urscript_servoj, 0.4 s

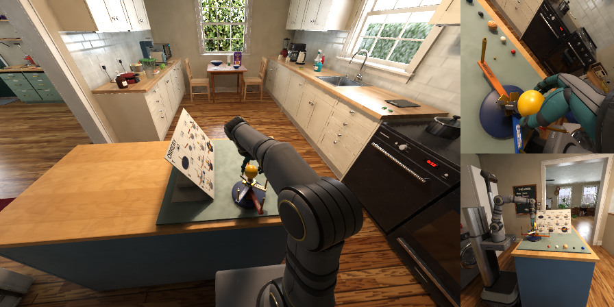R joints -7 10 8 92 -27 84 106, 453 27 1032, -1 18 -98, 6 -98 -18, 58, tips 12 4 105, 20 74 106, 5 75 106. Torso joints 495. Base. Head -5 39. Camera 25 152 1478, 77 -7 -63, -9 -100 0
servoj([-0.1295, 0.1717, 0.1338, 1.6138, -0.4774, 1.4711, 1.8477])
rq_move(71)
set_thumb([0.012, 0.004, 0.105])
set_index([0.020, 0.074, 0.106])
set_middle([0.005, 0.075, 0.106])
set_torso([0.495])
set_base([0.000, 0.000, 0.0000])
set_head([-0.0858, 0.6872])

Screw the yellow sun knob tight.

servoj([-0.0466, -0.0672, 0.0784, 1.8868, -0.2603, 0.9155, 0.5995])
rq_move(70)
set_base([0.000, 0.000, 0.0001])
set_head([-0.0842, 0.6870])
